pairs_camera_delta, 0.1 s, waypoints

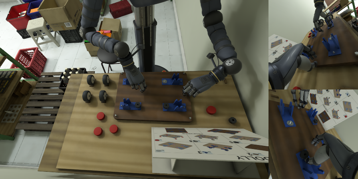R 28 -24 761, 9 50 86, 54 70 -46, 57, tips 21 6 124, 24 77 125, 6 77 125, -10 40 66, -21 40 59. L 278 16 713, -22 59 78, 92 -13 36, 11, tips 15 -34 123, 23 -60 125, 6 -60 125, -10 -40 67, -21 -39 60. Camera 1548, -11 -50 -86

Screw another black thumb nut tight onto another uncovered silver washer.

R: position x=+8 y=-15 z=+9 rotation rx=+0.0 ry=+1.0 rz=+0.7 grip=-32 thumb thumb_x=+11 thumb_y=+32 thumb_z=-5 index index_x=+0 index_y=-1 index_z=+0 middle middle_x=+0 middle_y=-1 middle_z=+0 ring ring_x=+0 ring_y=+0 ring_z=+0 little little_x=-1 little_y=+0 little_z=+0 | L: position x=+5 y=+8 z=+12 rotation rx=+0.9 ry=+0.2 rz=-0.3 grip=+19 thumb thumb_x=-5 thumb_y=+18 thumb_z=+3 index index_x=+0 index_y=+0 index_z=+0 middle middle_x=+0 middle_y=-1 middle_z=+0 ring ring_x=+0 ring_y=+0 ring_z=-1 little little_x=+0 little_y=+0 little_z=-1
